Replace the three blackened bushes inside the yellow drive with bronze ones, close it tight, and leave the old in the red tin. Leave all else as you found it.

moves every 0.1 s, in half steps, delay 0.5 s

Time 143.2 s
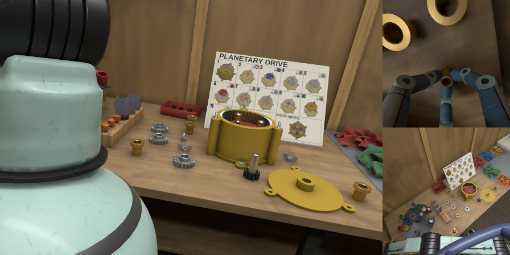C521 R343582451500600500448500586014t500485647i514508647m488507647e399478400

R542402497498502499500
R555388495498504499500
R560386493500504500500
R563386492
R572396492498502499500i490493494m510495495
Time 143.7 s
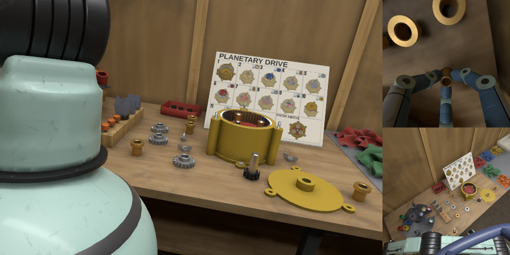C521 R344575451500600500448500586014t500485647i514508647m488507647e400473399

R586414491498504499500
R607446490
R619476488499502497500
R625494486499504497500
R627498485
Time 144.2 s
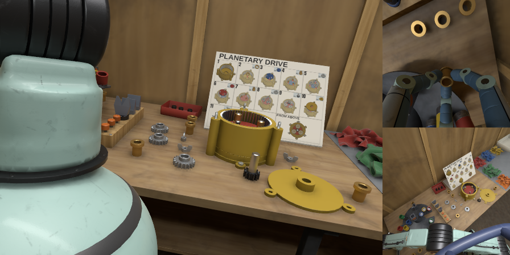C521 R358546450499600501450499587014t500485647i514508647m488507647e414449393

R627500485498502499500
R629500486498504499500
R627500485
R629498486501502498500
R625498486501502498500
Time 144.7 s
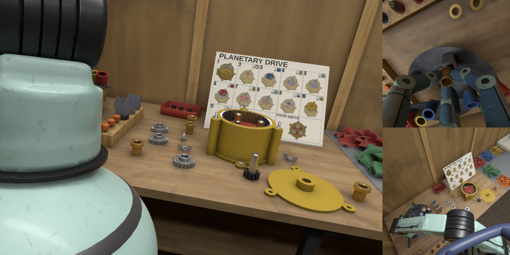C521 R387534446500600500453499588014t500485647i514508647m488507647e433432385

R627500485499504497500
R626500487
R626500487501502498500
R626500487501504498500
R627500485
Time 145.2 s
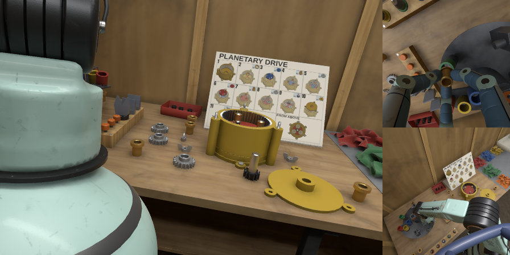C521 R421534443499600500455499589014t500485647i514508647m488507647e449423377

R627500485499502497500
R629500486499502497500
R631500487499504497500
R626500487
R626502487500502500500
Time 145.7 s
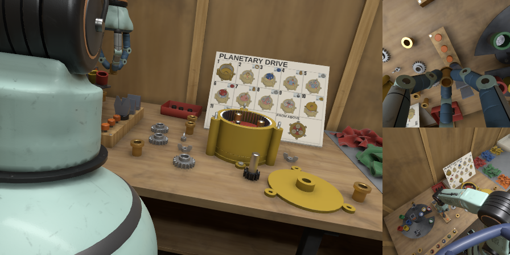C521 R456534439499600500458499591014t500485647i514508647m488507647e460419370

R628504488501502498500
R628516488499504497500
R626530487499504497500
R619546488
R617556489501502498500
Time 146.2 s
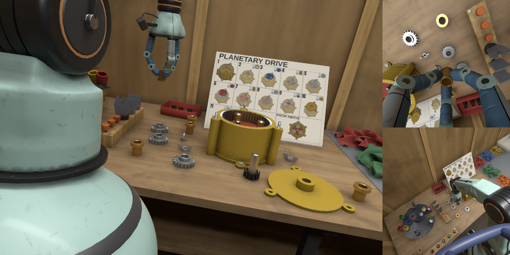C521 R490534434500600500460500592014t500485647i514508647m488507647e468420369

R605554490501504498500
R586548491
R555538495
R528528499
R509516500
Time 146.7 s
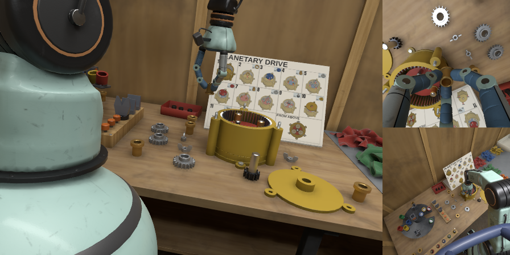C521 R523540431499600500462500593014t500485647i514508647m488507647e482426376

hold
R500500500
hold
hold
R502504501t500508496i490495495m509494495
